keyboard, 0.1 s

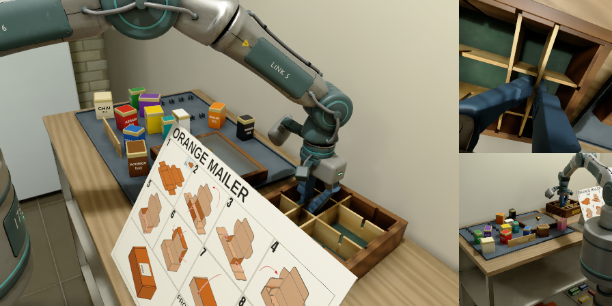R 194 521 646, 0 100 0, -64 0 77, 3. Base. Camera 565, 2 51 86, 100 -4 0

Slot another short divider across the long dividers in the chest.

> x3
